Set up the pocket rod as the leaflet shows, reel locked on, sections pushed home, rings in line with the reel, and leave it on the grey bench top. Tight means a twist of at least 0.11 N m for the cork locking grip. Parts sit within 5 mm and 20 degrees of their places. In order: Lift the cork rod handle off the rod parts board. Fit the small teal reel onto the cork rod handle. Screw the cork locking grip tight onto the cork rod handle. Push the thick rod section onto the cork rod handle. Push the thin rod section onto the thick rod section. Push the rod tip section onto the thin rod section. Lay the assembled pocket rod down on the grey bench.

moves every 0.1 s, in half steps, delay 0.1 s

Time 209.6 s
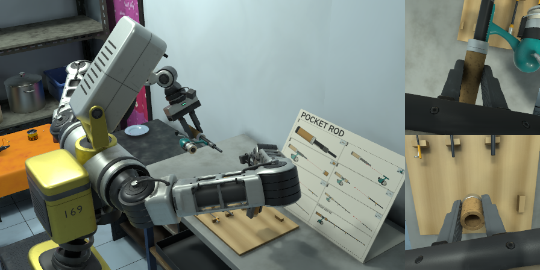C527 R528715557485596524570493571026e533642474 L488689629541589481418526448025e394640649

R471458566567462513500
R470456568569464509500
R469454565572468508500
R471454564573472504500
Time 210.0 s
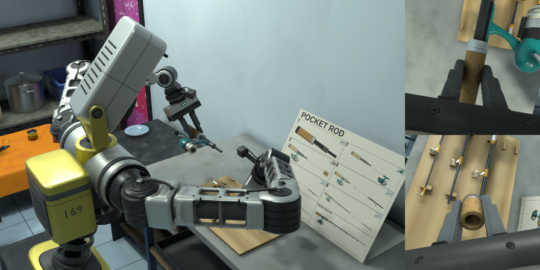C527 R521706571463572558549461578026e533655468 L488689629541589481418526448025e394640649

R472452562575478500500
R472452560576482498500
R473454556574486494500e481594523
R476458550571490491500
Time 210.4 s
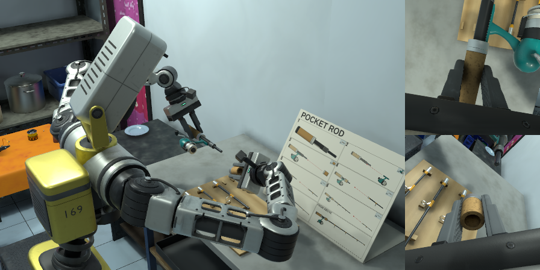C527 R515695585450532580537424554026e532673469 L488689629541589481418526448025e394640649

R483468535555494490500
R490480522536498491500
R493490513517500495500
R494498509506500499500
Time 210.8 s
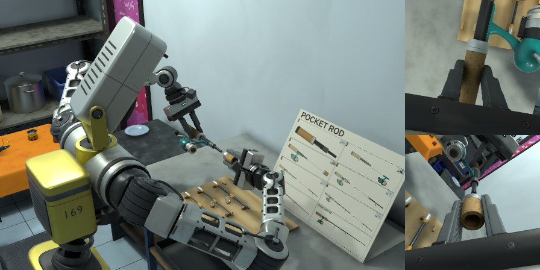C527 R511688593447501585530407520026e527689475 L488689629541589481418526448025e394640649

R497500506
R498500502
hold
hold
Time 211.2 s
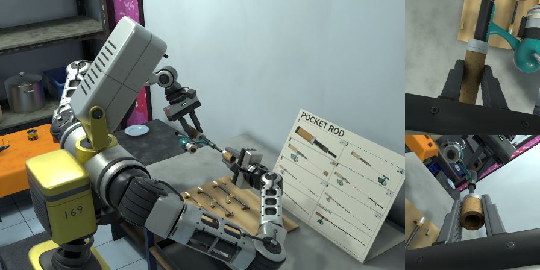C527 R511688594447499585529406517026e526691477 L488689629541589481418526448025e394640649

R492500509
R486500520
R477500534
R473500546
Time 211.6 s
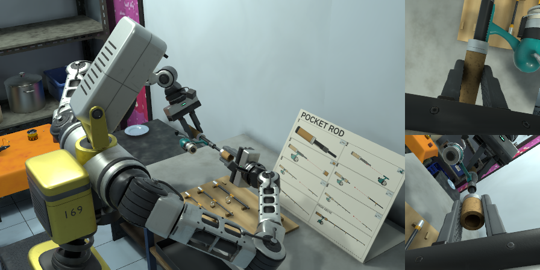C527 R508688597447499584529406517026e526691478 L488689629541589481418526448025e394640649

R468500549
R471500545
R477500532
R484500521
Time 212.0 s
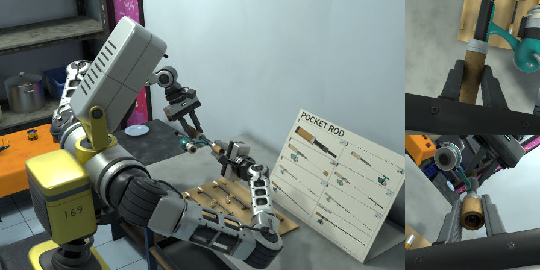C527 R502688607446499584529406517026e526692488 L488689629541589481418526448025e394640649

R491500513
R497500507
hold
hold
